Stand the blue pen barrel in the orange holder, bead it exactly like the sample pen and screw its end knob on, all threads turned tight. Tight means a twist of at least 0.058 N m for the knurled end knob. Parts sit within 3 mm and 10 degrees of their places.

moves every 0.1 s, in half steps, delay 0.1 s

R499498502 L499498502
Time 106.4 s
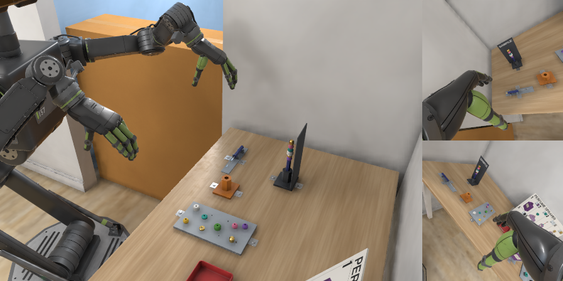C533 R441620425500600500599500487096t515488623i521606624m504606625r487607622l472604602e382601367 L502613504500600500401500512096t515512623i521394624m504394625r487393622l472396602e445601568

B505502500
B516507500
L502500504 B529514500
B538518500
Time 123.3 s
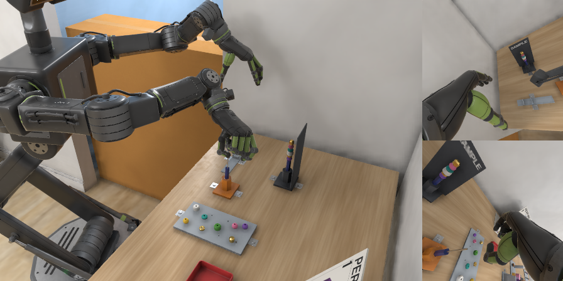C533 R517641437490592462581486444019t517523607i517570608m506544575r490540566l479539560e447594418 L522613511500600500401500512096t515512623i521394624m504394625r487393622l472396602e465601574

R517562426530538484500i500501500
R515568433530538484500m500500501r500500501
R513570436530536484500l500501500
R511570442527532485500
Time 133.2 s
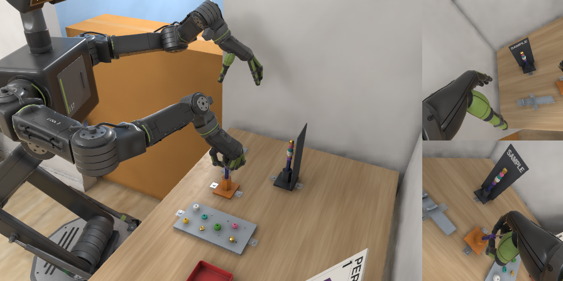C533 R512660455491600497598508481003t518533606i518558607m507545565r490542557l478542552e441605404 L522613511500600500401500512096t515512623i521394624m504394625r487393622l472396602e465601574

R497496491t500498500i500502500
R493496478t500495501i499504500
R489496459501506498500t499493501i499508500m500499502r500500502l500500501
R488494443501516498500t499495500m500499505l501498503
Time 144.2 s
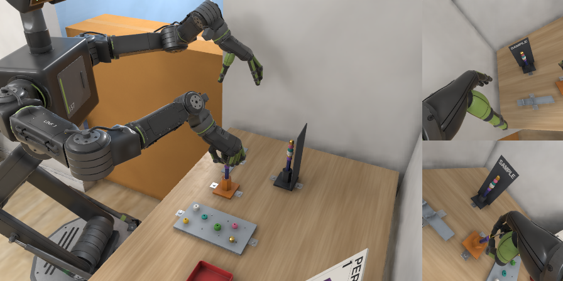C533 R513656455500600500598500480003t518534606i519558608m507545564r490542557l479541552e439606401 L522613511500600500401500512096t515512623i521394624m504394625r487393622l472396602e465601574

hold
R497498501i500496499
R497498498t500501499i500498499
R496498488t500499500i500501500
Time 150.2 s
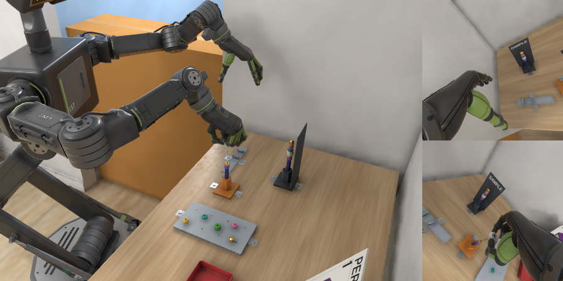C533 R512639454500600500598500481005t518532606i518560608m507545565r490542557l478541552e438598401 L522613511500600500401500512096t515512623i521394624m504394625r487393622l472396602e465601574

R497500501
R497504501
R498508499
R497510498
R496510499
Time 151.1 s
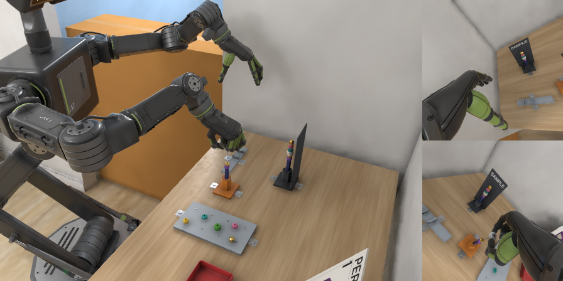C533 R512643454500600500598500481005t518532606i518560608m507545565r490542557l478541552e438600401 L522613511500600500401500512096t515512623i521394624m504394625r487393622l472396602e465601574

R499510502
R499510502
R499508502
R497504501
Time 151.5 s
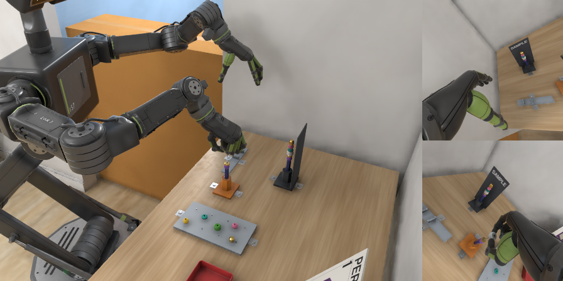C533 R512646454500600500598500481005t518532606i518560608m507545565r490542557l478541552e438601401 L522613511500600500401500512096t515512623i521394624m504394625r487393622l472396602e465601574

hold
hold
R498504503
R498512503
R498526503t499501499
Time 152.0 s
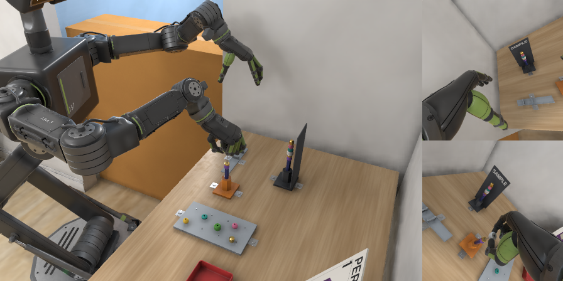C533 R512647454500600500598500481005t518532606i518560608m507545565r490542557l478541552e438602401 L522613511500600500401500512096t515512623i521394624m504394625r487393622l472396602e465601574

R498536503
R498532503
R498518503
R497508501
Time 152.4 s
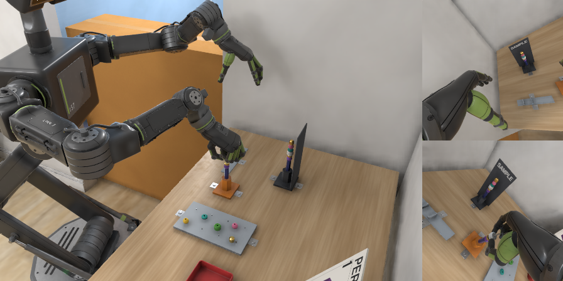C533 R512653455500600500598500481005t518532606i518560608m507545565r490542557l478541552e438605401 L522613511500600500401500512096t515512623i521394624m504394625r487393622l472396602e465601574

R497502501
hold
hold
Rt500501500i500497499
R498496499t500500501i500499500
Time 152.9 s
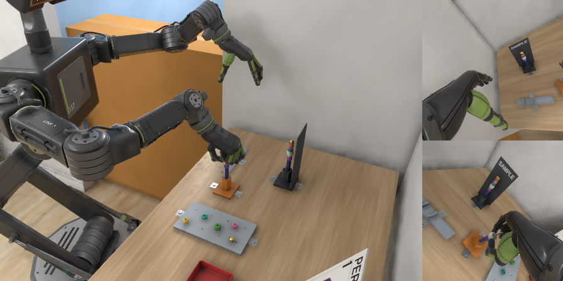C533 R512655455500600500598500481005t518532606i518560608m507545565r490542557l478541552e438606401 L522613511500600500401500512096t515512623i521394624m504394625r487393622l472396602e465601574

R497494491t500498500i500502500
R493494475t500495501i500504500
R488496450t499493500i499507499m500499502r500500502l500500502
R483500430498502499500t499496500m500499505
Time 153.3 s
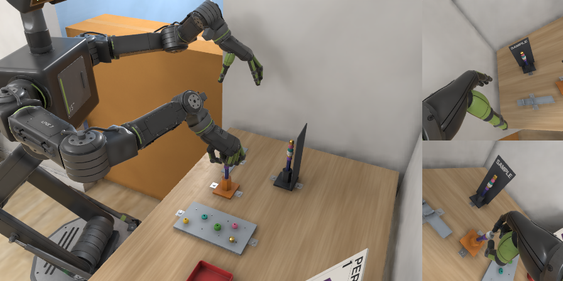C533 R511654451500600500598500481010t518529607i518563608m507545565r490542557l478541552e437605399 L522613511500600500401500512096t515512623i521394624m504394625r487393622l472396602e465601574

R472512420m500500506r500498506l500498505
R462526421t500501499i500501500m500500506l500499503
R452540426m500500505r500499505l500500503
R447550432r500500502l501500502
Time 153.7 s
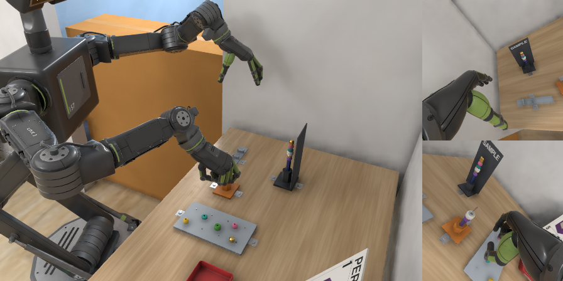C533 R505658434501600500598499480015t517526607i517568608m507544572r490540563l478540556e427607388 L522613511500600500401500512096t515512623i521394624m504394625r487393622l472396602e465601574

R454558447r500500502
R469560464
R484550481r500500501l500500501
R492532494l500500501
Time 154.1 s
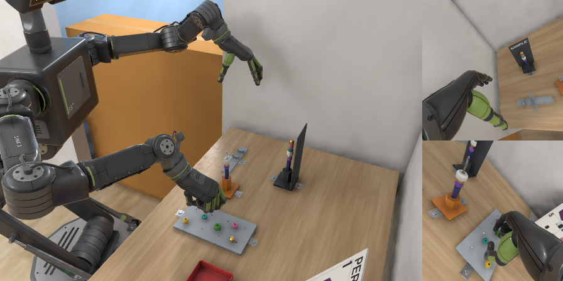C533 R496671424501600499598499480014t517526606i517568608m507544574r490540565l479539558e415612380 L522613511500600500401500512096t515512623i521394624m504394625r487393622l472396602e465601574

R497512501e503498502
R499502502
hold
hold
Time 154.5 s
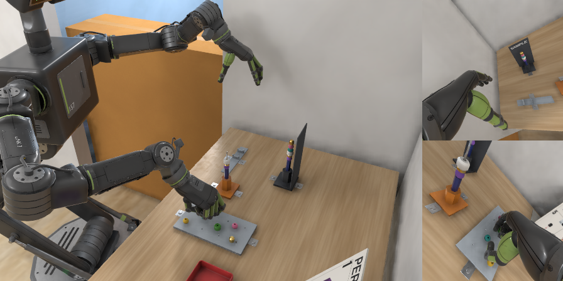C533 R496674424500600499598499480014t517526606i517568608m507544574r490540566l479539559e414612380 L522613511500600500401500512096t515512623i521394624m504394625r487393622l472396602e465601574

hold
R498500503
R499504504
R499508504
R501508503
R499508502
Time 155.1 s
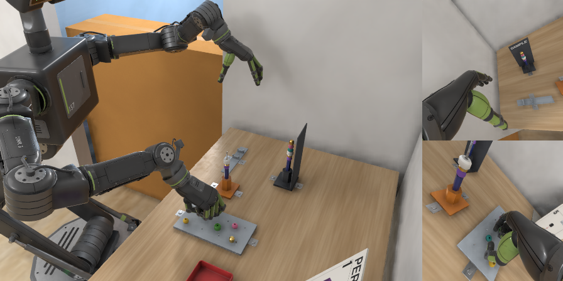C533 R496675424501600499598499480014t517526606i517568608m507544574r490540566l479539559e415613380 L522613511500600500401500512096t515512623i521394624m504394625r487393622l472396602e465601574

R497510501
R497510501
R499510502
R499508502
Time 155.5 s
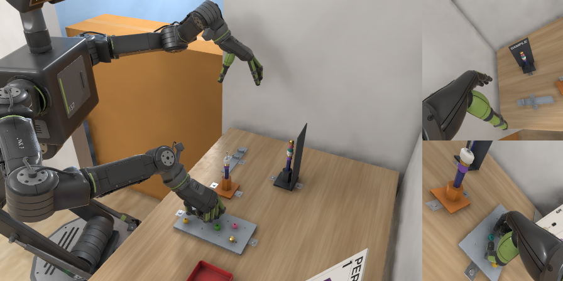C533 R496678424500600499598499480014t517526606i517568608m507544574r490540566l479539559e415614380 L522613511500600500401500512096t515512623i521394624m504394625r487393622l472396602e465601574

R499508502
R499508502
R499496502
R496496502
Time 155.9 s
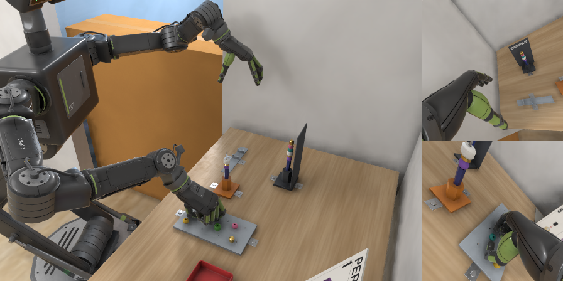C533 R497680424501600499598499480014t517526606i517567607m507544574r490540566l479539559e415615381 L522613511500600500401500512096t515512623i521394624m504394625r487393622l472396602e465601574

hold
hold
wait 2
Rt500503500i500497500
Rt500505500i500495500
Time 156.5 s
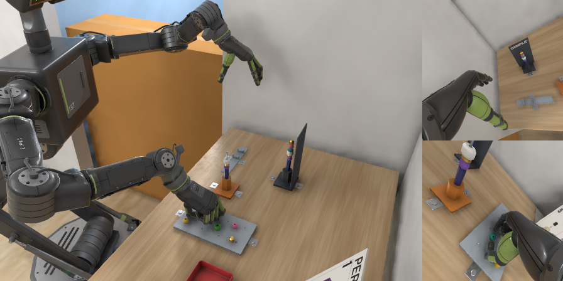C533 R496679424501600499598499480014t517526606i517568608m507544574r490540566l479539559e415615380 L522613511500600500401500512096t515512623i521394624m504394625r487393622l472396602e465601574

hold
Ri500495500
Ri500495500
Rt500501500
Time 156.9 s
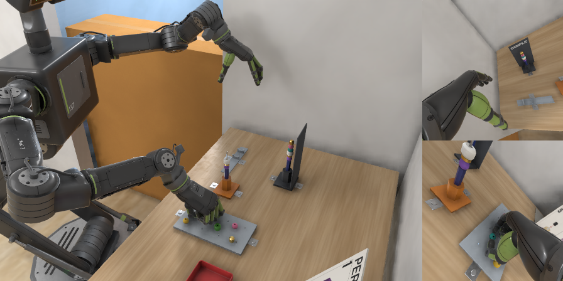C533 R496679424501600499598499480006t517531606i518562608m507544574r490540566l479539559e415615380 L522613511500600500401500512096t515512623i521394624m504394625r487393622l472396602e465601574

Rt500502500i500495500
Rt500499500i500499500
R499500502t501502499i501498499m500500498r500500498l500500499
Ri501498498m500500497r500500497l501500497
Rt501505498i501496498m500500497
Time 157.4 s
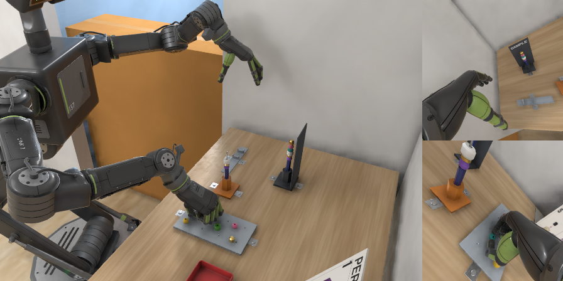C533 R496679424501600499598499480005t518532606i519559608m507544573r490540565l478539558e415615381 L522613511500600500401500512096t515512623i521394624m504394625r487393622l472396602e465601574

Rm500500497r500500497
R499500502t500503499m500500497r500500497l500500498
Rm500500497l500500498
Rm500500497r500500497l500500498
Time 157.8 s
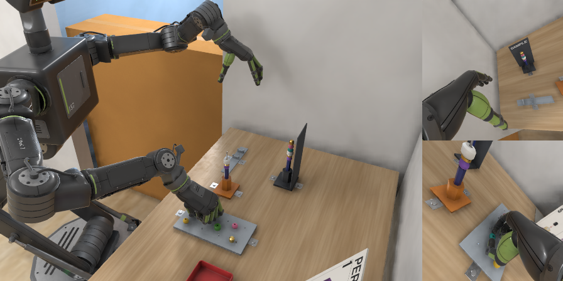C533 R496679424501600499598499480003t518533606i519559607m507544569r490540561l479539555e415615381 L522613511500600500401500512096t515512623i521394624m504394625r487393622l472396602e465601574

hold
Rm500500497r500501498l500501498
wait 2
R497490501m500501499r500501499l500501499
R499476502
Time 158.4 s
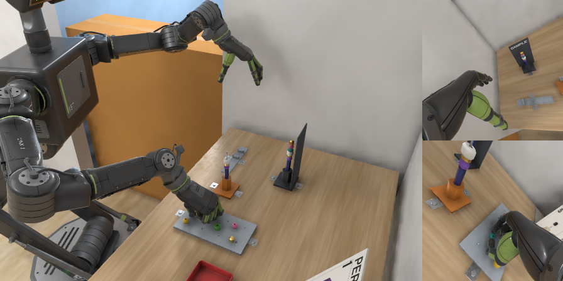C533 R496679424501600499598499480003t518533606i519559607m507544565r490541558l478540553e415615381 L522613511500600500401500512096t515512623i521394624m504394625r487393622l472396602e465601574

R501460506
R503446509
R509432523
R517420536
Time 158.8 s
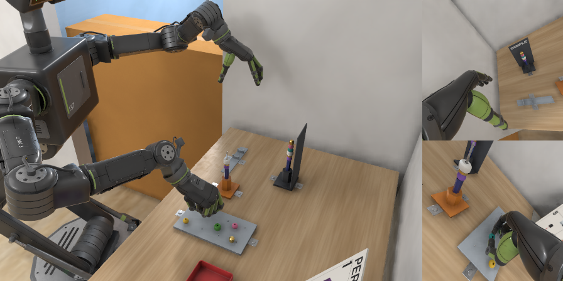C533 R497672425501600499598499480003t518533606i519558607m507545564r490542558l478541552e415612380 L522613511500600500401500512096t515512623i521394624m504394625r487393622l472396602e465601574

R519412542
R520408545
R519406547
R522408546
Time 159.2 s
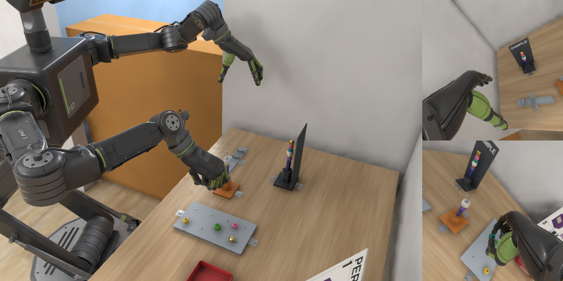C533 R501655433501600500598499480003t518533606i519558607m507545564r490542558l478541552e422606384 L522613511500600500401500512096t515512623i521394624m504394625r487393622l472396602e465601574

R524426550
R525448556
R529474564500498500500
R531494565
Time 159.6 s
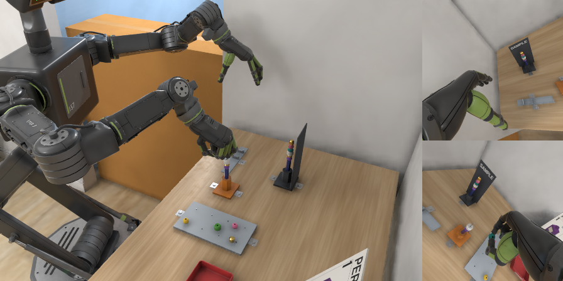C533 R506639444500600500598500480003t518533606i519558607m507545564r490542558l478541552e431599392 L522613511500600500401500512096t515512623i521394624m504394625r487393622l472396602e465601574

R523504552
R512504532
R504500515
hold
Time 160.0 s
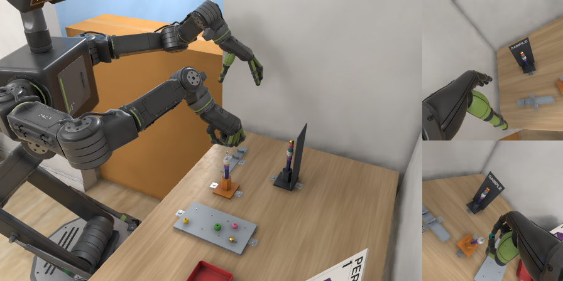C533 R512639454500600499598500481003t518533606i519558607m507545564r490542558l478541552e438598401 L522613511500600500401500512096t515512623i521394624m504394625r487393622l472396602e465601574

hold
hold
hold
R498500499502500501500
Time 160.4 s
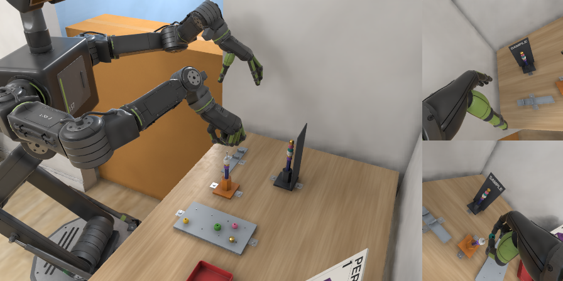C533 R512639455500600500598500481003t518533606i519558607m507545564r490542558l478541552e438598402 L522613511500600500401500512096t515512623i521394624m504394625r487393622l472396602e465601574

R498504499503500507500
R499508497505500511500
R499510497504500512500
R499510497502500511500
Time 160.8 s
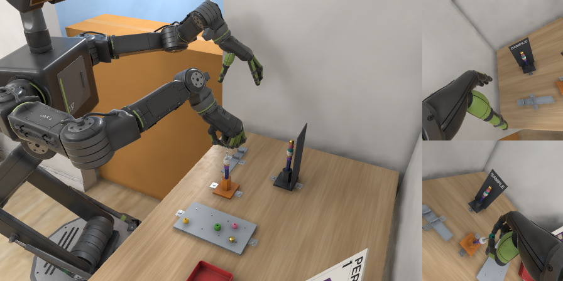C533 R512641454495600502598506481003t518533606i519558607m507545564r490542558l478541552e439599402 L522613511500600500401500512096t515512623i521394624m504394625r487393622l472396602e465601574

R498508499
R498508499
R497508501
R497510501
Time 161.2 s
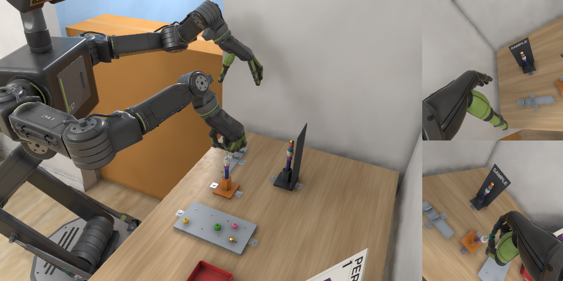C533 R512643454491600503598509481003t518533606i519558607m507545564r490542558l478541552e439600403 L522613511500600500401500512096t515512623i521394624m504394625r487393622l472396602e465601574

R497510501t500504498i500497500r499501499
R499510502
R499508504
R499508504
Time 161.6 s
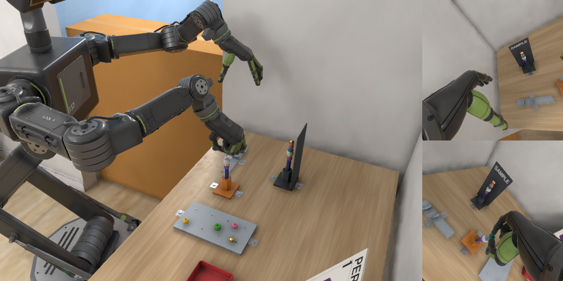C533 R512646454491600503598509481003t518533606i518558608m507545564r490542557l478541552e439601402 L522613511500600500401500512096t515512623i521394624m504394625r487393622l472396602e465601574

R499508504
R498510503
R499510502
R499508502
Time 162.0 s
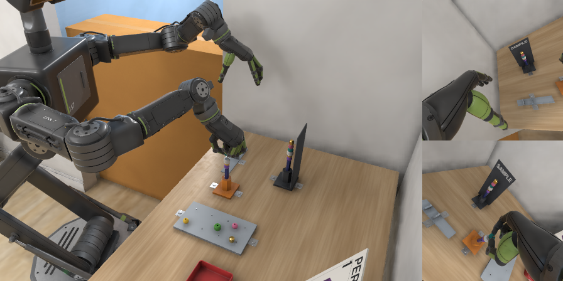C533 R512648455491600503598509481003t518533606i518558608m507545564r490542557l478541552e440602403 L522613511500600500401500512096t515512623i521394624m504394625r487393622l472396602e465601574

R497508501
R497510501
R498510499
R498508499
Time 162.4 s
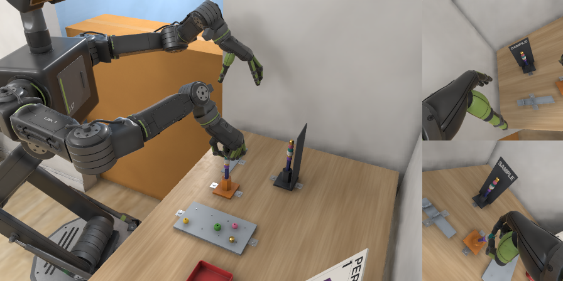C533 R512651455491600503598509481003t518533606i518558608m507545564r490542557l478541552e440603403 L522613511500600500401500512096t515512623i521394624m504394625r487393622l472396602e465601574

R497504501
R497498501
hold
hold
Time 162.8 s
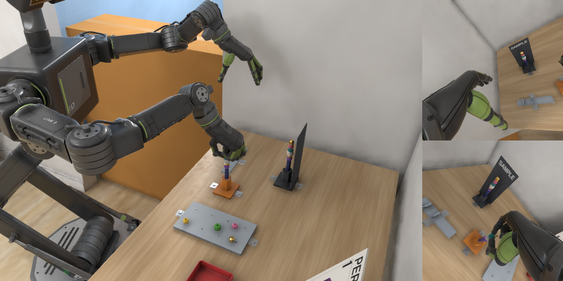C533 R512651455491600503598509481003t518533606i518559608m507545564r490542557l478541552e440603403 L522613511500600500401500512096t515512623i521394624m504394625r487393622l472396602e465601574

hold
hold
hold
R497496501t500502499i501497499
R498496499t500501500i500499500
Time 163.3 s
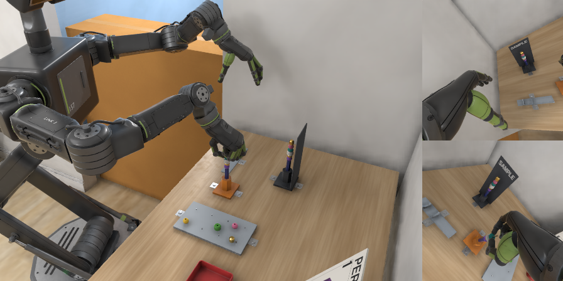C533 R512651455491600503598509481003t518533606i518559608m507545564r490542557l478541552e440603403 L522613511500600500401500512096t515512623i521394624m504394625r487393622l472396602e465601574

R497496491t500498500i500502500
R493496478500502500500t500496501i499504500
R491496457500504500500t500492499i499510499m500500502r500499501l500499501
R490498437499506497500t499492500i498510500m500499505r500498503l501498503
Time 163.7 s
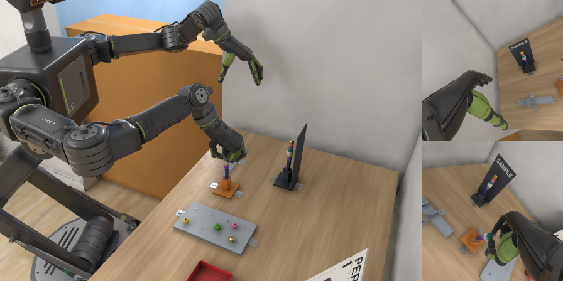C533 R512651452491600503598509480007t518531607i518561608m507545564r490542557l478541552e439603401 L522613511500600500401500512096t515512623i521394624m504394625r487393622l472396602e465601574

R493506422498512496500i499507499m500499507r500498507
R497518416499518494500m500499507l501499505
R511532417497522493500
R518544420497522493500m500500503r500500502l500500503
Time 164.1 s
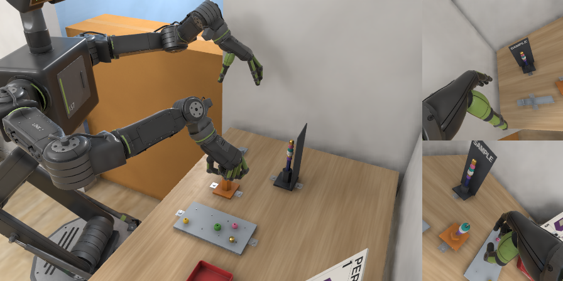C533 R511653435495600503595506470018t517524607i517570607m507543572r490540563l479539556e432604393 L522613511500600500401500512096t515512623i521394624m504394625r487393622l472396602e465601574

R523550424497522493500r500500502l500500502
R522550425497522493500l500500502
R517552444497516493500
R509554462498510496500
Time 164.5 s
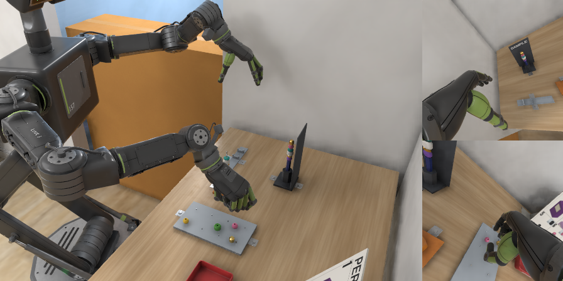C533 R516665418499600501589501455018t517524607i517570607m507543574r490540566l478539559e429609390 L522613511500600500401500512096t515512623i521394624m504394625r487393622l472396602e465601574

R504544483
R501528496498502499500
R499512502
hold
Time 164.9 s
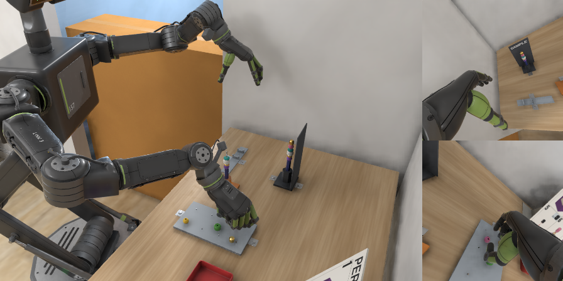C533 R517673414500600500588500452018t517524607i517570607m507543574r490540566l478539559e428614390 L522613511500600500401500512096t515512623i521394624m504394625r487393622l472396602e465601574

hold
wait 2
R498510503t500502500i500499500
R497524505499500497500t500504499i500497499m500500498r500500498l501500498
R495526504t500501500i500499500m499500500r501500500l501500500
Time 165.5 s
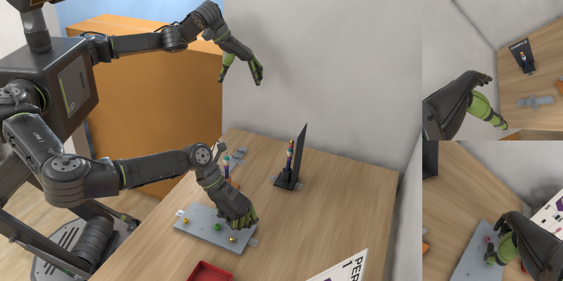C533 R517674415500600500588500452018t517524607i517570607m507543574r490540566l478539559e428614390 L522613511500600500401500512096t515512623i521394624m504394625r487393622l472396602e465601574

R496518502t500503499i500497499m500500499r500500499l500500499
R497508501t500499500i500500501m500500501r500500501l500500501
Rt500502499i500497499m500500499r500500499l500500499
Rt500499500i500500501m500500501r500500501l500500501
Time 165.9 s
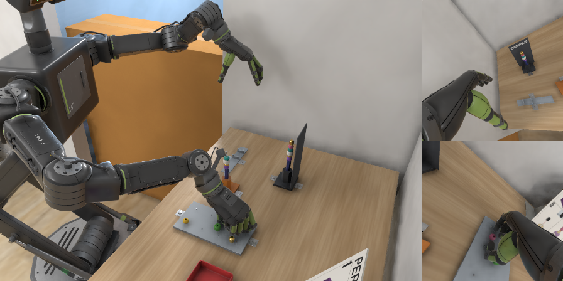C533 R517679415501600500588499452013t517527606i517567607m506543573r490540565l479539559e428616391 L522613511500600500401500512096t515512623i521394624m504394625r487393622l472396602e465601574

Rt500503499i500497499m500500499r500500499l500500499
Rt501503501i501496501m500500501r500500501l500500501
Rt501504501m500500501
Ri500496501
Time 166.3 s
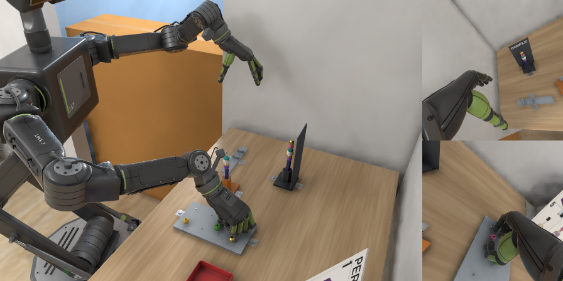C533 R517679415501600500588499452010t517529606i518564607m506543573r490540565l478539559e428617391 L522613511500600500401500512096t515512623i521394624m504394625r487393622l472396602e465601574

Rt500503500i500495500
Ri500495500
Rt500503500i501495500
Rt500499499i500499499
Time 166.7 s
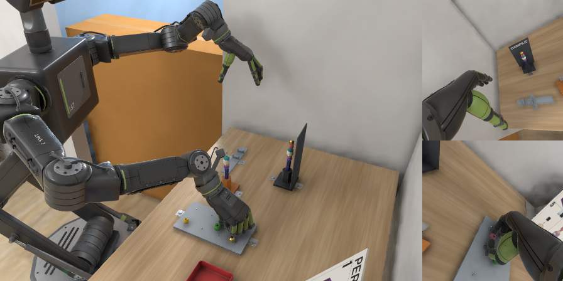C533 R517679415501600500588499452004t517532607i518559608m506543574r490540566l478539559e428617391 L522613511500600500401500512096t515512623i521394624m504394625r487393622l472396602e465601574

Rt501502498i501498498m500500498r500501498l501500498
R499496502m500500497r500500497
R499486502t501504499i501496499m500500497l501500497
R499472502i500496499m500500497r500500497
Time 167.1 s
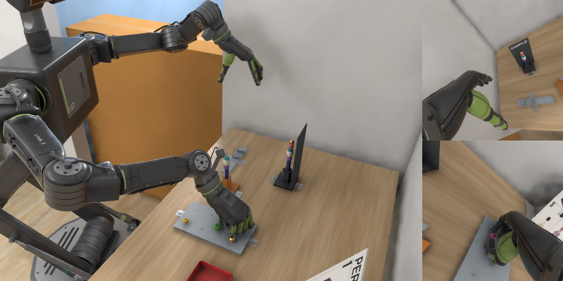C533 R517679415501600500588499452003t518533605i519559607m506543572r490540564l479539558e428616391 L522613511500600500401500512096t515512623i521394624m504394625r487393622l472396602e465601574

R498458506500498500500m500500497r500500497l500500498
R497446515500496500500t500503499i500496498m500500497r500500497l500500498
R495434533499492502500m500500497r500500497l500500498
R493422549499488502500
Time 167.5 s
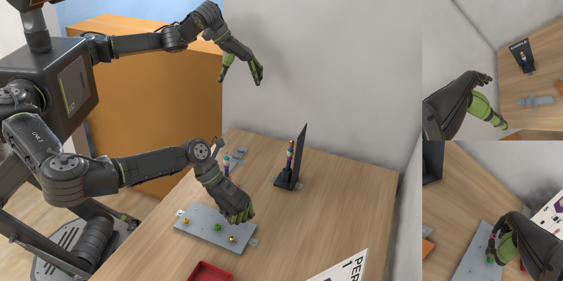C533 R516670417501600500589499454003t518533606i518559608m506543568r490540561l479539555e428613390 L522613511500600500401500512096t515512623i521394624m504394625r487393622l472396602e465601574

R491416559500484500500m500500497r500501498l500501498
R490412561500484500500
R490412561500484500500
R491414562500482500500m500501499r499501499l500501499
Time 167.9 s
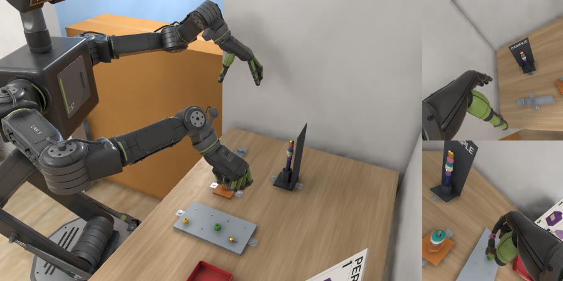C533 R515652429501600500593499464003t518533606i518559608m506543565r490541558l479540553e430606391 L522613511500600500401500512096t515512623i521394624m504394625r487393622l472396602e465601574

R491426566499482502500
R490444571501484503500
R488472577502486501500
R490494575500488500500
